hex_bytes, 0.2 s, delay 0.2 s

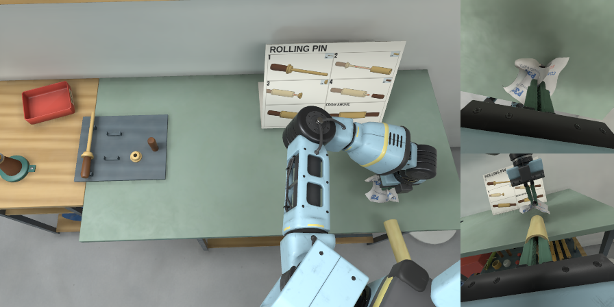R 495 1023 79, -8 19 98, 100 2 8, 7. L 478 1015 297, 1 100 -1, 100 -1 7, 3. Base. Camera 1097, 0 93 37, 100 0 0

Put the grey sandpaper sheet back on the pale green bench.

8008008007FD7FD7F9CE38037FE92B800800800F18800800800
